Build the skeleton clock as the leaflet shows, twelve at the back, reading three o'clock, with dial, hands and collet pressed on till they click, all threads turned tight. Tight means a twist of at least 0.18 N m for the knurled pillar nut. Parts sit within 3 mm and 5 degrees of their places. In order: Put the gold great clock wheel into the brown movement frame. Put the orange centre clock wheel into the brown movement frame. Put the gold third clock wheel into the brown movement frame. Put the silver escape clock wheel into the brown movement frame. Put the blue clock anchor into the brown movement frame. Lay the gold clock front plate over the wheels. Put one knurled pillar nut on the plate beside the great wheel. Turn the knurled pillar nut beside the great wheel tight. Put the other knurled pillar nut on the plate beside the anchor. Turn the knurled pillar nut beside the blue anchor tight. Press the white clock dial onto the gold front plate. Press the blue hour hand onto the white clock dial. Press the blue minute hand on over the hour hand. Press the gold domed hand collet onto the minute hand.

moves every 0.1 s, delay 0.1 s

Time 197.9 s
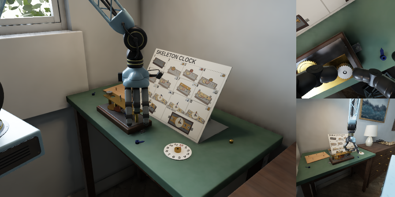C524 R489603455501600499528499404027t500473657i530595676m500523660r470595676e411448439

R500499500501453500500t500500501i500514493r500514493
R500499500500471500500i500520489m500501500r500520489
Ri500522486r500522486
Ri500515489r500515489
Ri500510492r500510492
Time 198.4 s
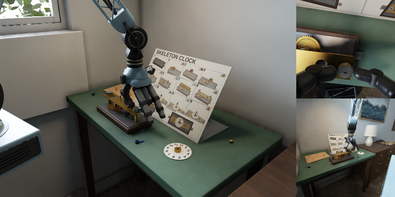C524 R488602455501600500567499426028t500473658i530618663m500524660r470618663e415446433

Ri500506495r500506495
Ri500504497r500504497
Rt500504500m500497500
Rt500505500i500501499m500495500r500501499
hold
Rt500499500m500495500
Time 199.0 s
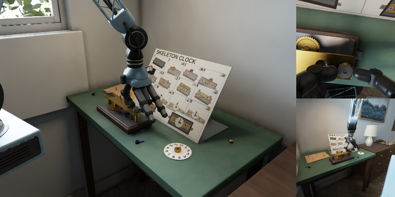C524 R488602455501600500567499426022t500476658i530624658m500522660r470624657e415446433

Rt500501499i500501499m500495498r500499500
Rt500508495i500499501m500485492r500494505
R500501500t500515492i500496504m500477486r500493506
Rt500515492i500492506m500477486r500492506
R500501500500510501500t500516492i500492506m500476486r500492506
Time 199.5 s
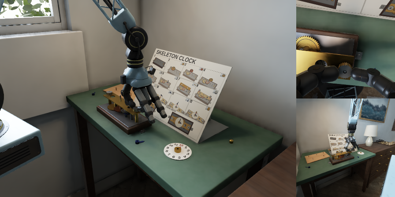C524 R489602455501600500567499426019t500477657i530619662m500519659r470619662e415446433

R500503500501527501500i500492506m500475485r500492506
R500504500500540501500t500517492i500492505m500474485r500492505e491509519
R499506500500545501500i500493505r500492505e488511524
R500507501500547500500i500495503r500492505e488512524
R499508500499547500500i500495503m500473484r500492505
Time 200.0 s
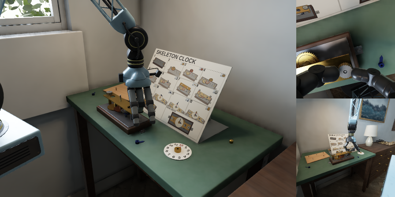C524 R489602455500600501514501401019t500478657i530607671m500520659r470606670e410449441

R497508500499547500500t500516492i500498501r500492504
R498507500499547500500i500498501r500494503
R499507500500537501500i500498501r500495502
R498507501500518500500
R499506500499505500500i500498501r500497501
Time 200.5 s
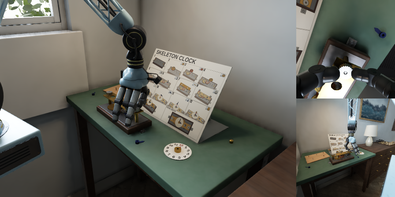C524 R489603455500600501444501417019t500478656i530602673m500520659r470596675e404454449

hold
hold
R499506500500513500500i500498501
R499506500500523500500
R499506501500518501500
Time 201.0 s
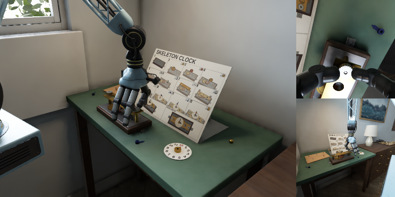C524 R489603455501600501435501424019t500478656i530600674m500520659r470594676e402455452

hold
hold
Rt500512495i500499500m500478489
Rt500504498m500492497
Rt500499500i500501500m500499500
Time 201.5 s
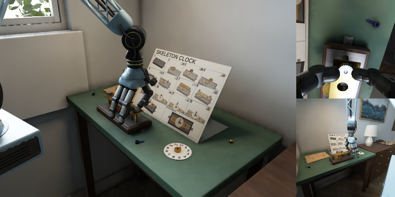C524 R488603456500600501428501431019t500478656i530599675m500520659r470594676e402456452

R500505499m500500501
Rt500499501m500500501
Rt500498501m500501500
Rt500496501m500502499
Rt500495501m500504499
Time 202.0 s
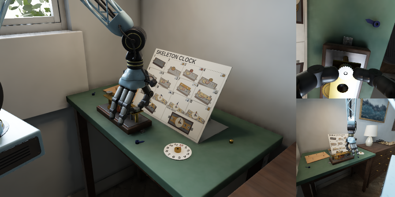C524 R488604455500600501427501432024t500475656i530600675m500523660r470594676e403457453

R500501500t500495501m500504500
Rt500497500i500503498r500504498
Rt500499501i500511493r500515492
R500499500i500516489r500517491
R500498500r500515491
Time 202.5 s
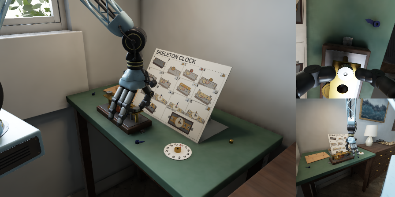C524 R488604455500600501427500432032t500471657i530610669m500526660r470607670e403457453

R500492500t500500501i500512491r500513491
R502486498i500509493r500512492
R510487491500495500500i500507494r500509493
R521493483500488500500r500506495
R530499474500482500500i500502498
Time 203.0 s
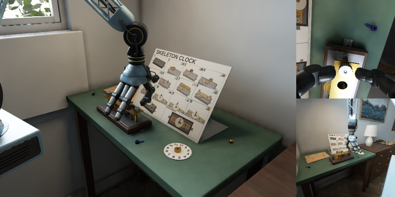C524 R493599452500600501433501426032t500471658i530623658m500526660r470623659e405454449

R534503468500477500500
R532506466500474500500i500501499
R529509465500474500500
R527511465500474499500
R528513467500474499500
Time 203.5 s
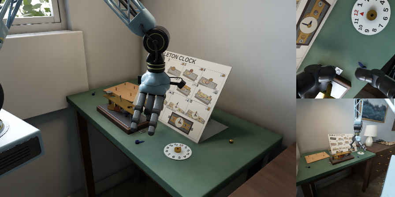C524 R509603434500600500474500403032t500471658i530624657m500527660r470624657e426454441

R528515468500475500500
R529517469500476500500
R528517472501479499500
R524515476501483499500
R517510483500489499500
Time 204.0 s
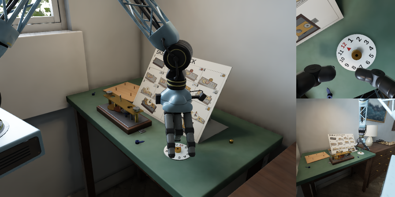C524 R524611418499600501516501401032t500471658i530625657m500527660r470624657e446459433

hold
R501501499
hold
R500500500500500500500
hold
R499504498
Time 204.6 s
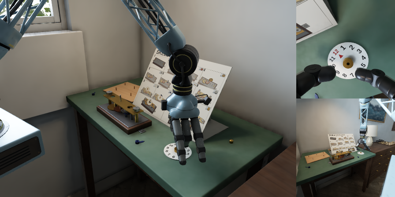C524 R526613416500600500520501402032t500471658i530625657m500527660r470624657e448459432

R499513496
R499517495
R499516497
R499512498
R499510500
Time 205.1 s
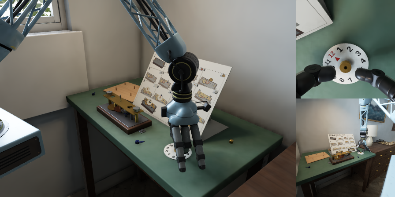C524 R526619415500600500520500402032t500471658i530625657m500527660r470624657e452463432

R500507500
R500503499
hold
hold
R500500500
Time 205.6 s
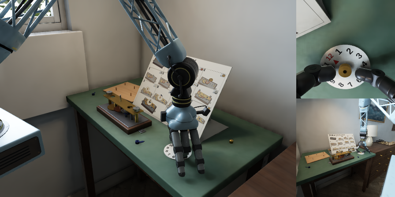C524 R526622415500600500520501402032t500471658i530625657m500527660r470624657e454464432

Rt500503500m500497500
Rt500505500m500496500
Rm500496500
Rt500504500m500496500
Rm500496500
Rt500503500m500496500
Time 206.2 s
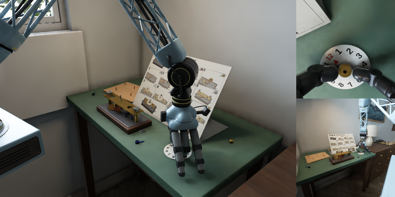C524 R526622415500600500520501402022t500476658i530625657m500521660r470624657e454464432

Rt500503500m500496500
Rt500499500m500496501
Rt500500499i500499501m500498499
Rt500502498i500495504m500496497r500496504
R500499500i500494505r500493505
R500496500t500504499i500494505m500496499r500493506
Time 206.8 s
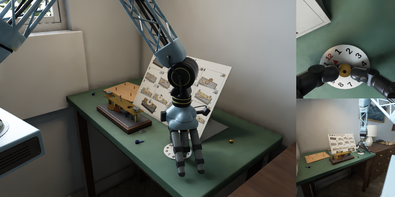C524 R526622415500600500520501402017t500477657i530621660m500518659r470621660e453463432

R500494500i500495504r500495504
R500494500i500494505m500496499r500494504
R500493500t500504498i500493505m500494497
R500491500t500505498i500492505m500493497r500494504e493498504
R499488501i500493504m500492496r500494504e491496504
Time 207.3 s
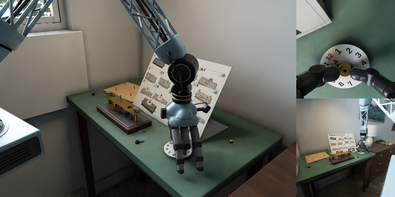C524 R526618414500600501520501402016t500478658i530611667m500518660r470612667e451462432

R499485501499500500500t500506498i500494504m500491496r500493504e490493500
R500486499t500506497i500494504m500490495r500493504e492493498
Rt500507497i500494504m500489495r500494504e496497499
Rt500508496i500494503r500494503
Ri500495503m500488494r500494503
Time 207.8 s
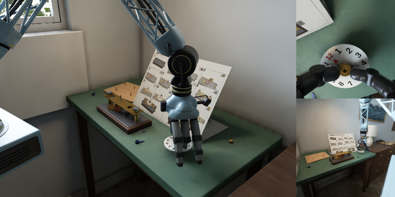C524 R526613415500600500520500402016t500478658i530602673m500517660r470602673e448460432

Ri500495502r500494503
R496495505500501500500i500495502
R489488514500502500500
R481482523500504500500
R475478529500505500500
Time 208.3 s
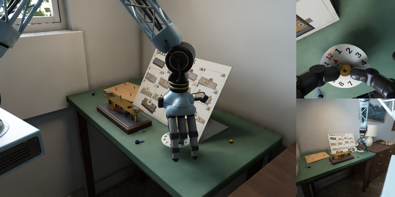C524 R521609420500600500516500401016t500478658i530595676m500517660r470596676e441456433

R473477532500506500500r500499501
R471477535500507501500
R471479537500507501500
R472481537500507501500
R471482537500508500500
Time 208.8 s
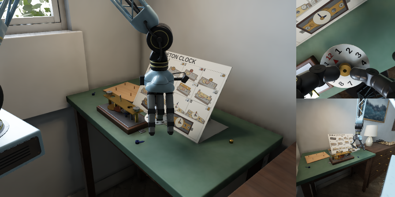C524 R506597439500600500504500400016t500478658i530595676m500517660r470595677e421449436

R470484538500508501500
R470485539500508501500e467496507
R470488538500507500500
R468491538500507500500
R467493538500507501500
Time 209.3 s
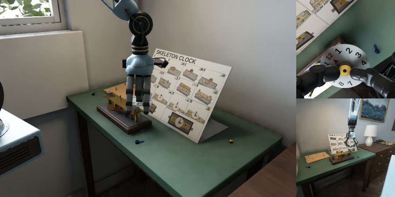C524 R489590459500600500489500401016t500478658i530595676m500517660r470595677e403446438

R467497537500507501500
R466501535500506501500
R469504531500505500500
R474506526500504500500
R482505517
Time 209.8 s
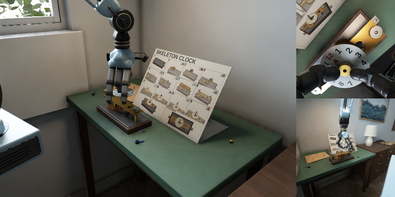C524 R472590477500600500478500403016t500478658i530595676m500517660r470595677e390448442

R492502507501501501500
hold
hold
hold
R500499500500497500500
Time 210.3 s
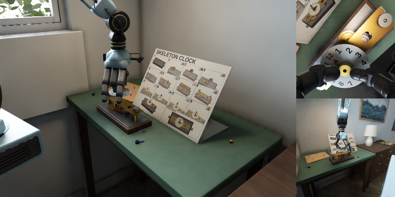C524 R470591479499600500477500403016t500478658i530595676m500517660r470595677e390448442

R500499500500494500500
R500500499500493500500
R501500499500494500500
R501500499500496500500
hold
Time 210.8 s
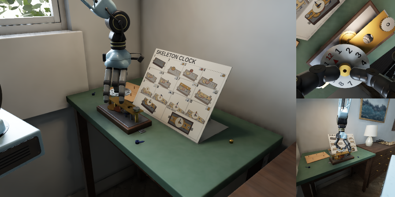C524 R471591479499600500487500401016t500478658i530595676m500517660r470595677e391447441

hold
hold
R500499500500503499500
R500499500500506499500
R499500500500507500500
R500500500500506500500
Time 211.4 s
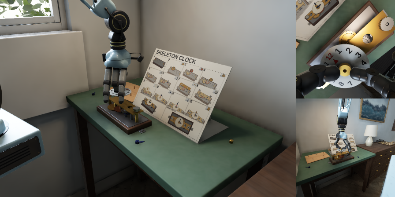C524 R470591479500600500482500402016t500478658i530595676m500517660r470595677e390447441

R500500500500504500500
hold
hold
hold
R500499500499505500500
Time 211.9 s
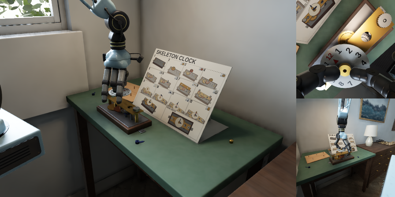C524 R470591479500600500477500403016t500478658i530595676m500517660r470595677e389448442

R501499500499509500500
R500500500500507500500
hold
hold
hold
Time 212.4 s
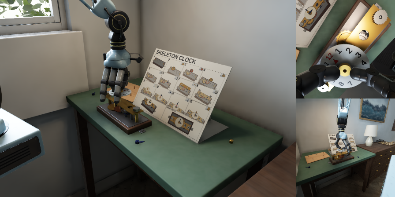C524 R470591479500600500468500405016t500478658i530595676m500517660r470595677e388448443

R500503500500503500500
R501506499500506500500
R501507499
R500506500
R500505500
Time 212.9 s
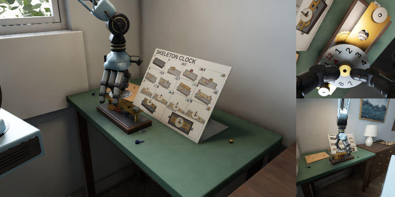C524 R471594478500600500463500407016t500478658i530595676m500517660r470595677e388450445

R500506500
R500509500
R500511500
R500513500500501500500
R500513499
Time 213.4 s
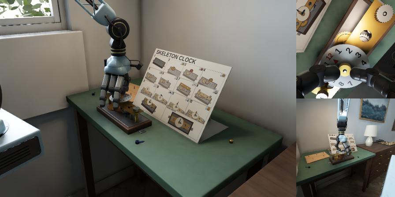C524 R471599479500600500463500407016t500478658i530595676m500517660r470595677e390452449

R500510500
R500507500
R500507500
R500509500
R500511500
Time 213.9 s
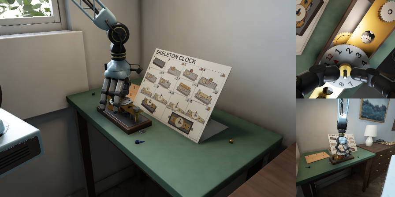C524 R471602479500600500462500407017t500479657i530595676m500518659r470595677e391453450

R500513499
R500512499
hold
R500507499
R500504499
R500501499
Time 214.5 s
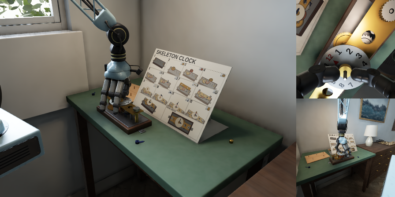C524 R470603479500600500462500407017t500478656i530595676m500519658r470595677e391453450

R500499500
R500496500
R500494500
hold
R501496500t500509495i500499501m500487493r500500499
